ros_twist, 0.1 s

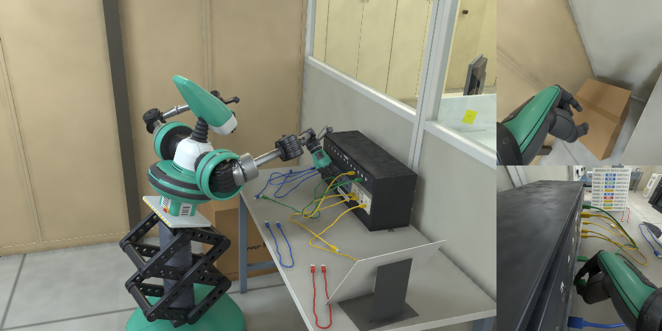R 693 -207 866, 50 -27 -82, -52 -85 -4, 0, tips 6 40 121, 15 61 126, 7 45 63, -10 43 56, -22 42 51. L 487 346 964, 14 -17 -97, -76 -65 0, 14, tips 15 -27 124, 15 -68 126, 6 -43 74, -10 -40 66, -21 -39 59. Base. Camera -718 -1581 1776, 51 76 -41, 83 -56 0

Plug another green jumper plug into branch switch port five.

right_twist: {linear: {x: -0.038, y: 0.009, z: 0.000}, angular: {x: 0.00, y: 0.00, z: 0.00}}
right_gripper: {position: 0.000}
right_thumb: {thumb_x: -0.054, thumb_y: -0.129, thumb_z: 0.059}
right_index: {index_x: -0.030, index_y: 0.170, index_z: 0.090}
right_middle: {middle_x: 0.000, middle_y: 0.000, middle_z: 0.000}
right_ring: {ring_x: 0.000, ring_y: 0.000, ring_z: 0.000}
right_little: {little_x: 0.000, little_y: 0.000, little_z: 0.000}
left_twist: {linear: {x: 0.000, y: 0.000, z: 0.000}, angular: {x: 0.00, y: 0.00, z: 0.00}}
left_gripper: {position: 0.014}
left_thumb: {thumb_x: 0.000, thumb_y: 0.000, thumb_z: 0.000}
left_index: {index_x: 0.000, index_y: 0.000, index_z: 0.000}
left_middle: {middle_x: 0.000, middle_y: 0.000, middle_z: 0.000}
left_ring: {ring_x: 0.000, ring_y: 0.000, ring_z: 0.000}
left_little: {little_x: 0.000, little_y: 0.000, little_z: 0.000}
cmd_vel: {linear: {x: 0.000, y: 0.000}, angular: {z: 0.00}}
